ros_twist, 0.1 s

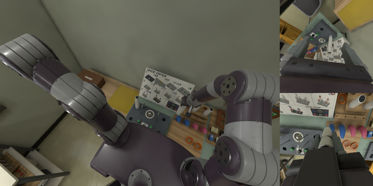R 438 -93 279, 26 6 -96, 24 -97 0, 35. L 145 436 353, 25 -37 -90, 82 57 -1, 94. Base. Camera 2 33 969, 47 24 -85, 45 -89 0

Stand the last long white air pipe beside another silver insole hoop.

right_twist: {linear: {x: -0.150, y: 0.161, z: -0.087}, angular: {x: -0.03, y: -0.01, z: 0.52}}
right_gripper: {position: 0.025}
left_twist: {linear: {x: -0.004, y: 0.002, z: 0.000}, angular: {x: 0.00, y: 0.00, z: 0.00}}
left_gripper: {position: 0.094}
cmd_vel: {linear: {x: 0.000, y: 0.000}, angular: {z: 0.00}}
